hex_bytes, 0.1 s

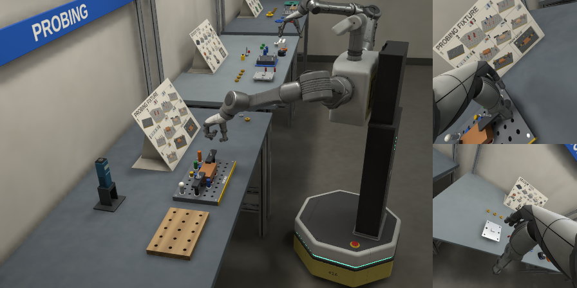R 394 702 2532, 0 100 0, -89 0 46, 104, tips 9 -10 133, 25 112 135, 7 113 135, -11 113 131. L -49 896 1652, 0 100 -1, 90 0 -44, 17, tips 16 -27 122, 18 -74 124, 7 -47 80, -11 -44 71. Base. Camera 1000, -3 48 87, 100 5 0

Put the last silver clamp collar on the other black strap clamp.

8008008008008008000008008008008008008008008008008008008009347BE8208057E784AD49800800800800800800800800800800800800800800800
